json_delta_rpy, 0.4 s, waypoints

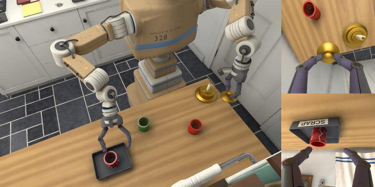R 527 -492 95, 69 -18 -70, 25 97 0, 86, tips 0 -52 146, 0 51 147. L 537 69 164, 19 -7 -98, -92 33 -20, 24, tips 0 21 145, 0 -20 145. Base. Camera 811 -465 860, -53 19 -82, 41 91 -5

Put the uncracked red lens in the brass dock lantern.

{"right": {"position": {"x": -5.7, "y": 150.4, "z": -0.2}, "rotation": {"roll": 0.0, "pitch": 0.6, "yaw": 17.3}, "thumb": {"thumb_x": 0.0, "thumb_y": -0.3, "thumb_z": 0.0}, "index": {"index_x": 0.0, "index_y": 0.6, "index_z": 0.0}}, "left": {"position": {"x": 0.3, "y": 0.1, "z": 0.3}, "rotation": {"roll": -0.1, "pitch": 0.0, "yaw": 0.0}, "grip": 0.07, "thumb": {"thumb_x": 0.0, "thumb_y": -30.1, "thumb_z": -14.3}, "index": {"index_x": 0.0, "index_y": 43.9, "index_z": -28.0}}, "base": {"forward": 0.1, "left": -0.1, "turn_left": 0.0}}
